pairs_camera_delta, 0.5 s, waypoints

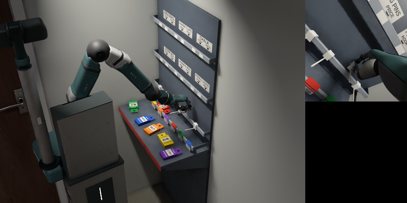R 166 55 1900, 38 77 52, 83 -53 18, 0, tips 21 57 116, 22 81 125, 6 43 74. Base. Camera 1287, -3 -82 -57

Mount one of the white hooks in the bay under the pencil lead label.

position x=-26 y=-105 z=-119 rotation rx=-2.1 ry=+2.8 rz=-2.2 thumb thumb_x=+1 thumb_y=+8 thumb_z=-5 index index_x=+0 index_y=-8 index_z=-1 middle middle_x=+0 middle_y=+0 middle_z=+0 | base forward=+0 left=+0 turn_left=+0.0
